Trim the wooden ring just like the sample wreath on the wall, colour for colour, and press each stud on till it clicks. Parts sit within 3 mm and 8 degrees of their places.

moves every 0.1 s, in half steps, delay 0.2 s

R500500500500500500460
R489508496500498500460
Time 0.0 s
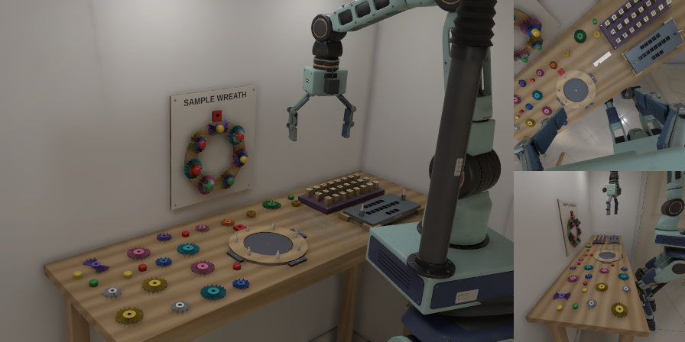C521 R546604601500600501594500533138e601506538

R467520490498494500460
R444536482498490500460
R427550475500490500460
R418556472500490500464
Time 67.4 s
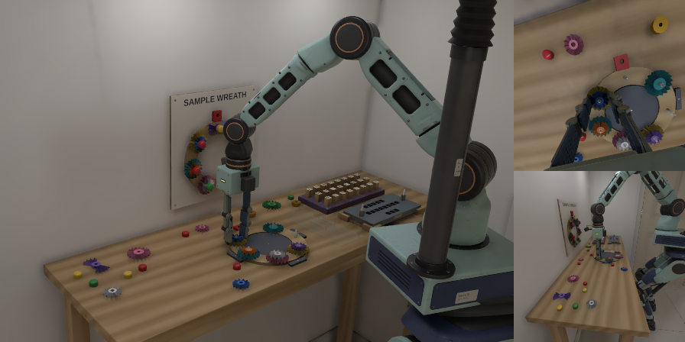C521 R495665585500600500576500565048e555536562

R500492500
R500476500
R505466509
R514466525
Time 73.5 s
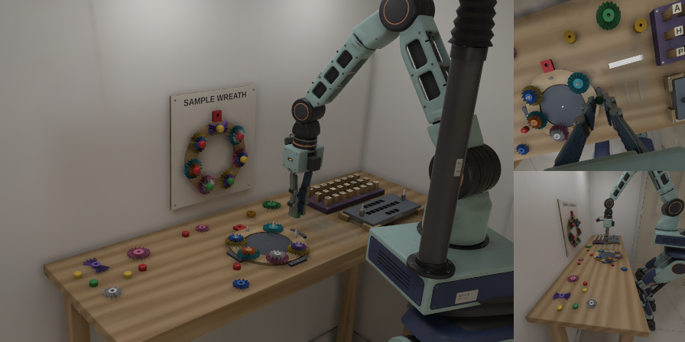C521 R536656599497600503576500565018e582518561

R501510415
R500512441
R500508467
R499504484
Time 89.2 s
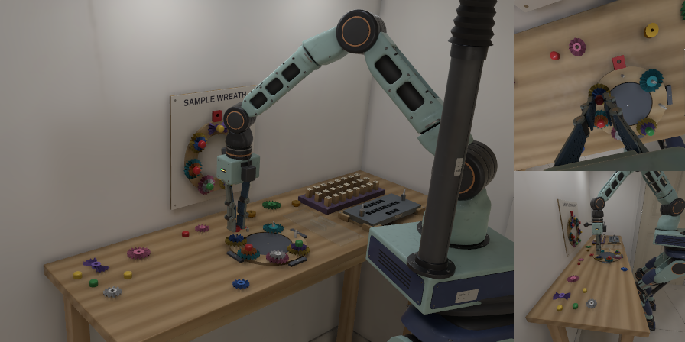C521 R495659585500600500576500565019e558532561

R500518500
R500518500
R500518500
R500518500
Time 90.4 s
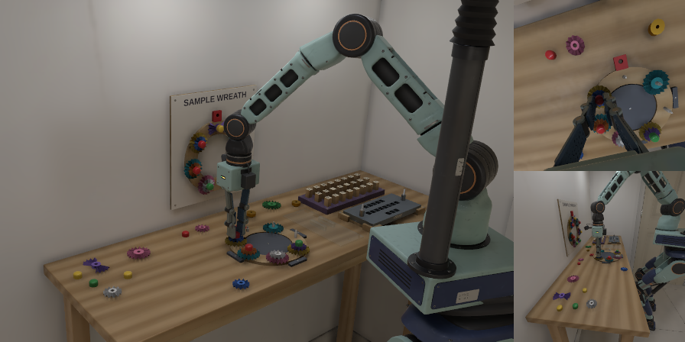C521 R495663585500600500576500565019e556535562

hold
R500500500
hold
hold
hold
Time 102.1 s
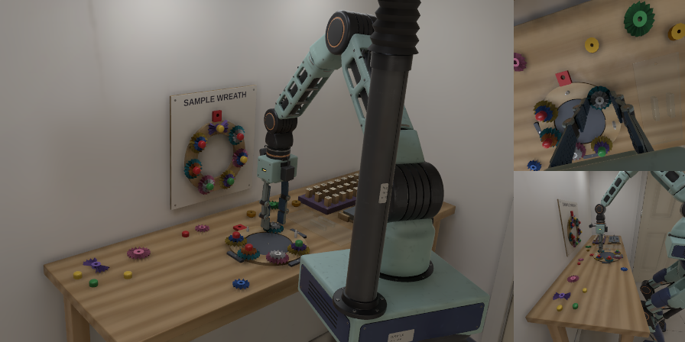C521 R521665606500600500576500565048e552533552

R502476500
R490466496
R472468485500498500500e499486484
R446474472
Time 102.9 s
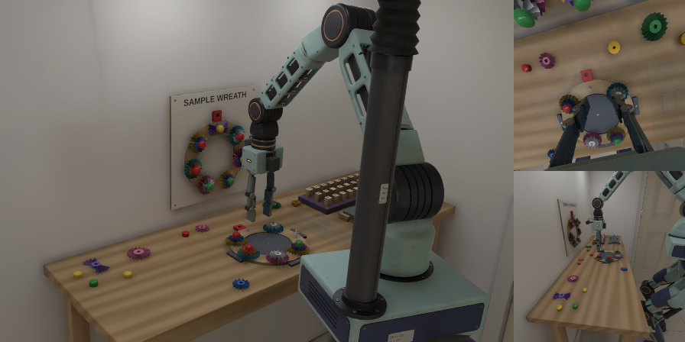C521 R505657597500600500574500567048e547529546

R405500451500496500500
R407500451500496500500
R407500449500496500500
R407500451
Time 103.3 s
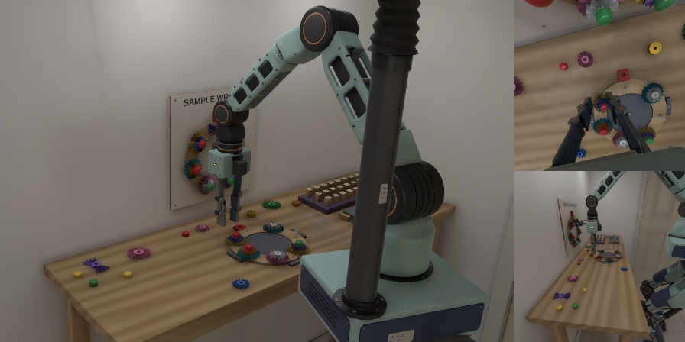C521 R484657587500600500573500568033e536531542

R405500451500496500500
R403500451
R407502449500496502500
R407500451
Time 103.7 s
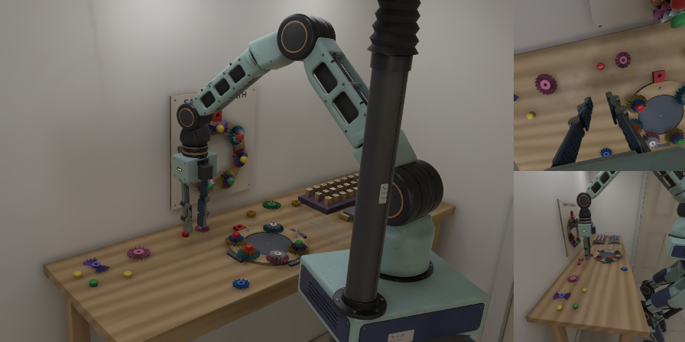C521 R464657576501600500571499570033e524536538

R405500451500496502500
R403500449
R405502451500496500500
R407500451
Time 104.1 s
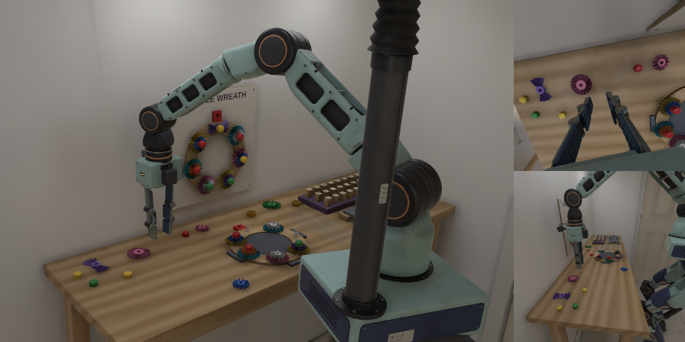C521 R443657565500600500569500572033e513543533

R405500451500498502500
R411508454500496502500
R420522458
R439530467500498502500
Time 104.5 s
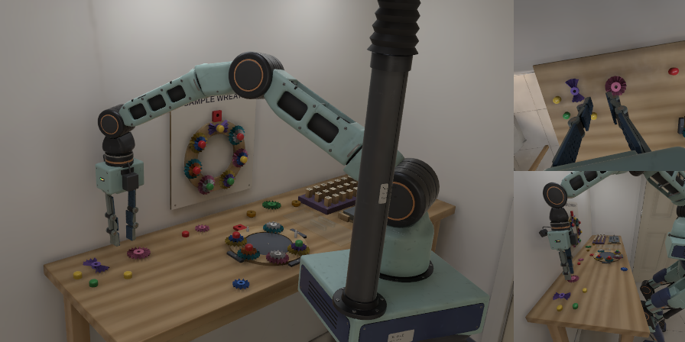C521 R423657554501600500568500574033e500556528

R459530479500498502500
R477520490
R490510496
hold
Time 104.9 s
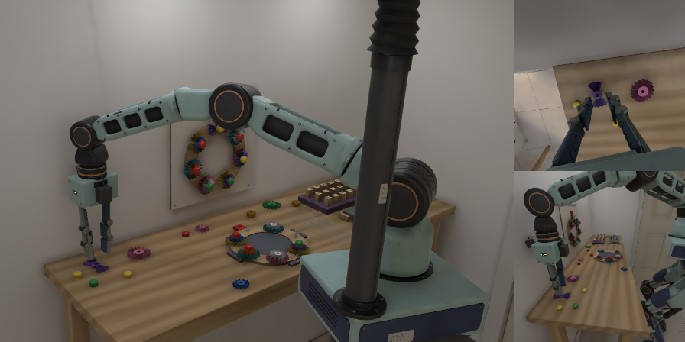C521 R413663549501600500567500575033e493568524

hold
hold
hold
R500510500500504500500
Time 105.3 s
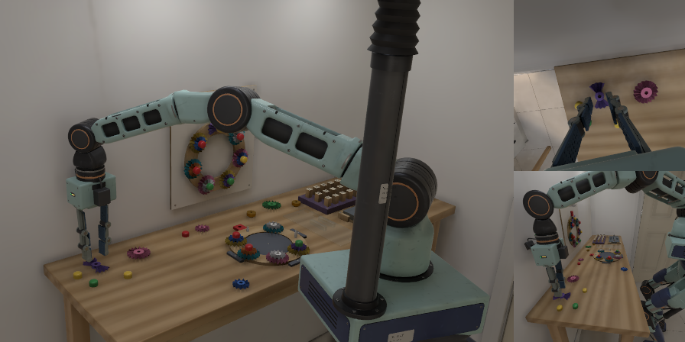C521 R413663549500600500567500575033e493568524

R500522500500510500500
R500528500
R500524500
R500516502
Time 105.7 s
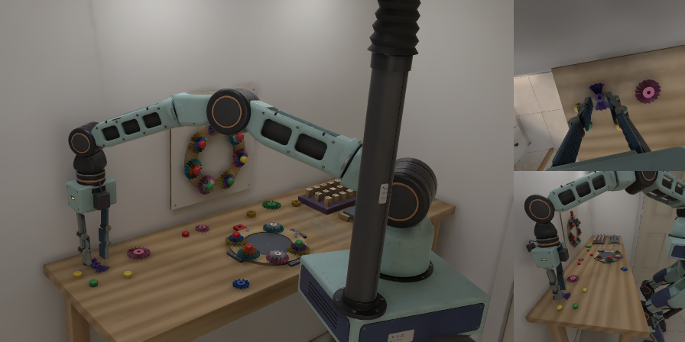C521 R413667549500600499570500572033e493570524

R500508502
hold
R500500500500502500485
hold
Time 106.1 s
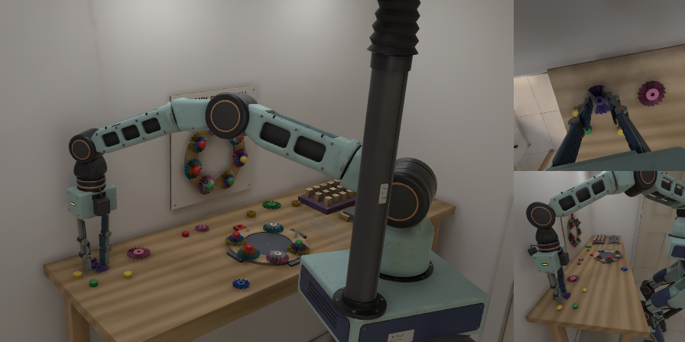C521 R413669549500600500570500572033e492572525

hold
hold
R500496500500498500495
R500476500
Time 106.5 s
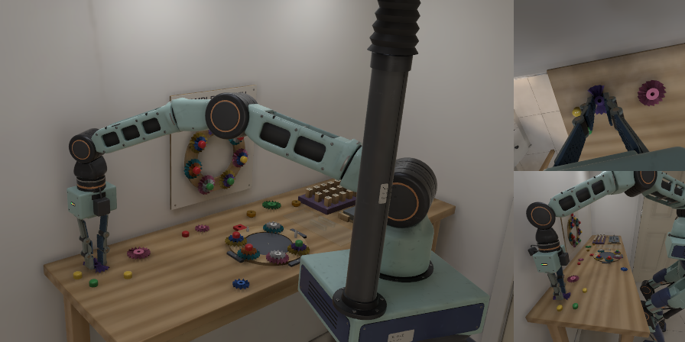C521 R413669549500600500570500571020e492572525

R504456503500498500500
R519450509500486500500
R537454521500472500500
R559464535500464500500
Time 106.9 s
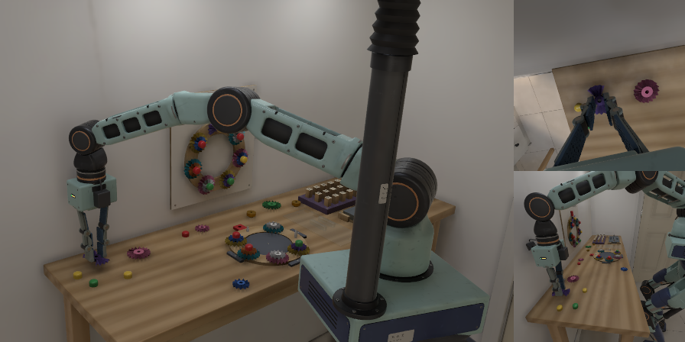C521 R414662550500600500567500575020e495566525

R578478544500464500500
R587490550500462500500
R587496550498462498500
R587500548498464498500e558462542
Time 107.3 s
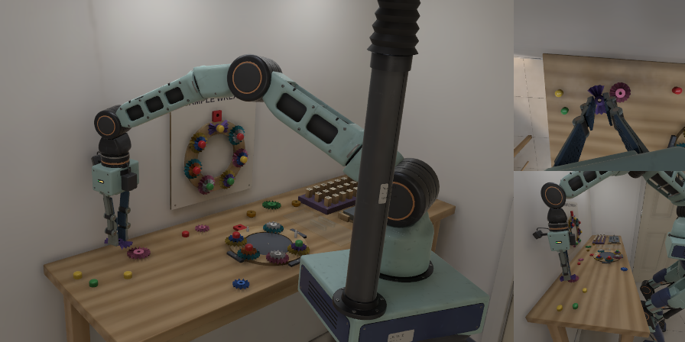C521 R430656559499600501544500590020e506550532

R587502550500464498500
R587500550500462500500
R587500550498462500500
R586498552500464500500
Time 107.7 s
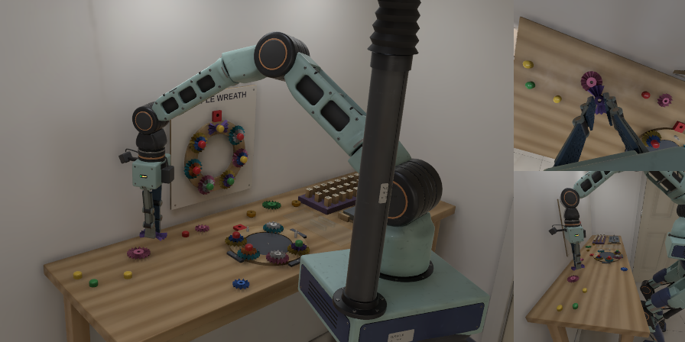C521 R449657570500600500517500599020e519542540

R588500552500464498500
R587500548500462498500
R587500550500462500500
R587500550498464500500
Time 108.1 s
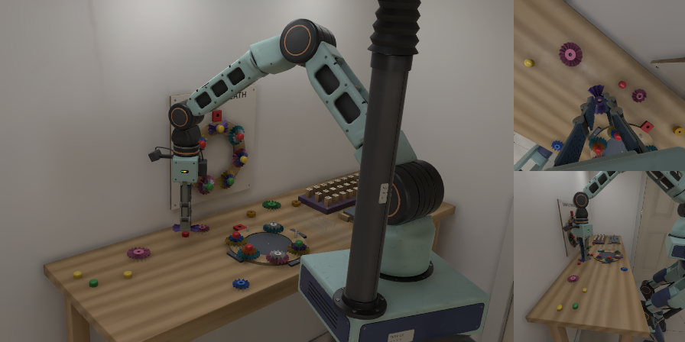C521 R468657581500600500489500599020e532537546

R586500552498464498500
R585500549500464498500
R585500549500462500500
R578504544500462500500
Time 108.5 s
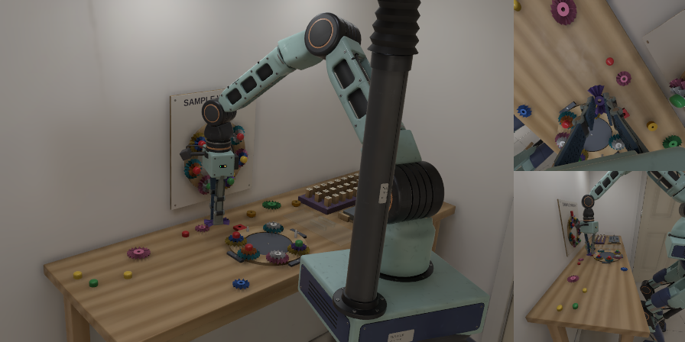C521 R487657592500600500462500592020e545535551

R566510540500464500500
R546512526500472500500
R528510515500480498500
R513506506
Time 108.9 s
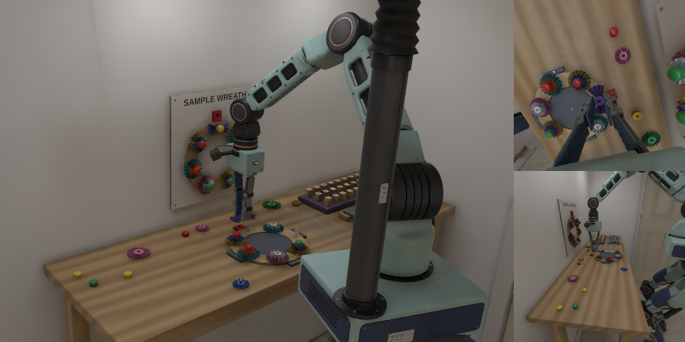C521 R501658600500600500439500579020e555535555

R502500502500496500500
hold
R500500500
R500504500
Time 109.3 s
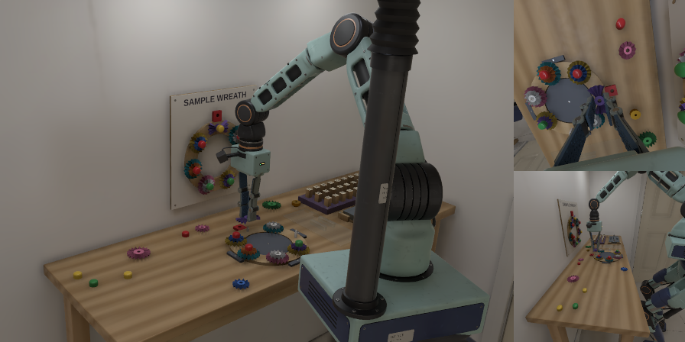C521 R503659601500600500435500576020e556536556

R500516500
R500528500500502500500
R500528500
R500522498
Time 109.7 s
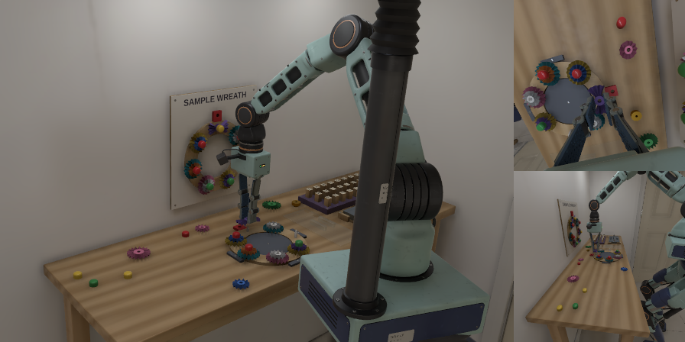C521 R503662601500600500435501576020e555537557

R502520498
R500518500
R500512502
R500506502
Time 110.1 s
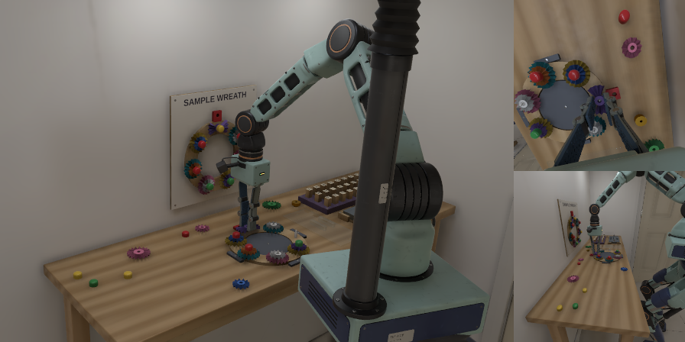C521 R503667601500600500436500577020e554539559

R500502500
hold
hold
R500500500500500500511
hold
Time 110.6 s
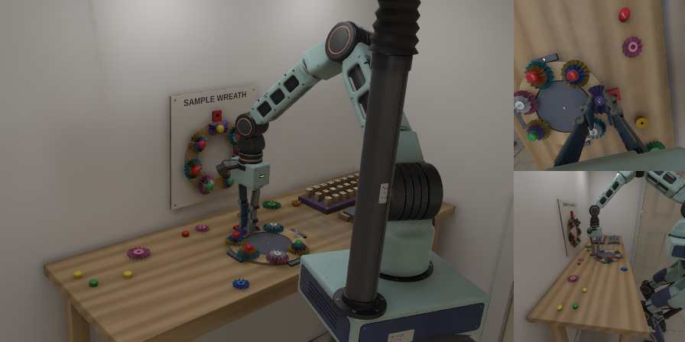C521 R503667601500600500436500577020e554540559

hold
hold
R500490500
R500472500
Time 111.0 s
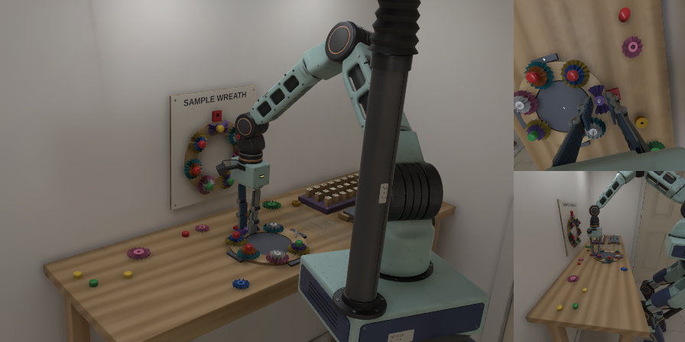C521 R503667601500600500436500577031e554540559

R494458497500508500500
R483458491500520500500
R467466482500530500500
R451478475500536500500
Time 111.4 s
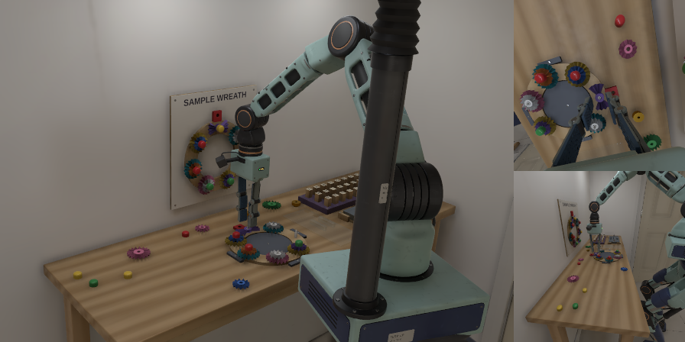C521 R501660600500600500441500581031e554536556

R442488472500536500535
R440496469500536500500
R440500469500536500500
R440500469500536498500
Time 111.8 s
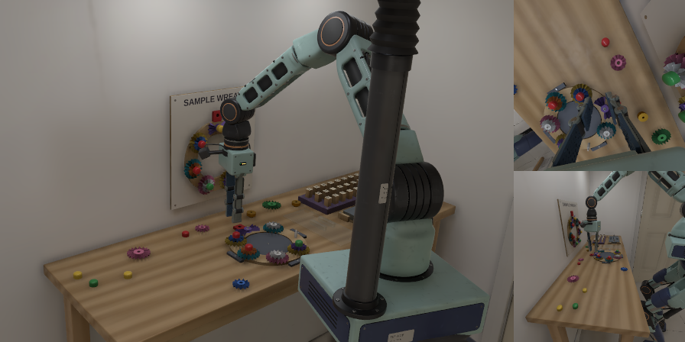C521 R490657594500600500465500594040e546534552

R440500469500536500500
R440500471500536500500
R440500469500536500500
R440502469500536500500
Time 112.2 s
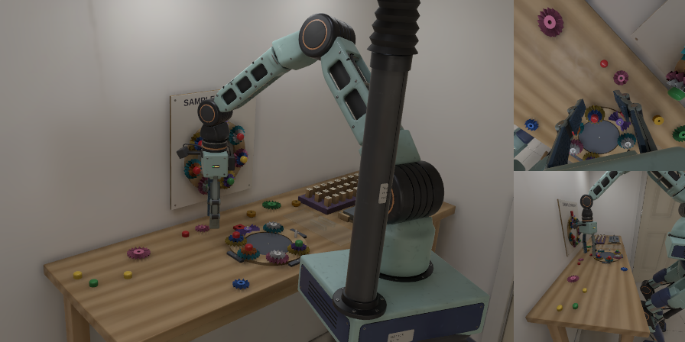C521 R477657588500600500492500600066e536536548

R440500469500536500500
R442500472500534500500
R440500469500534500500
R440500469500536500500
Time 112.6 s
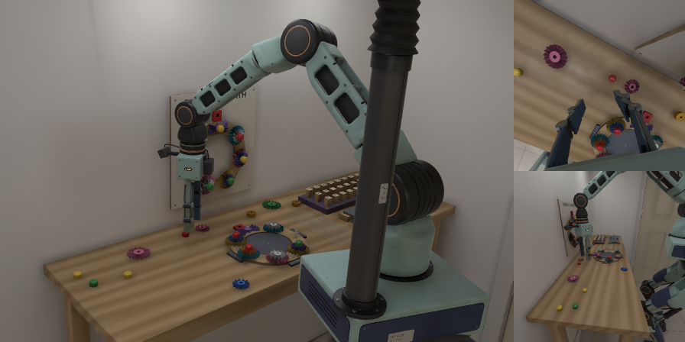C521 R464657581500600500519500598066e527539544

R440500469502536502500
R442500470502536500500
R440500469500536500500
R438502469500536500500
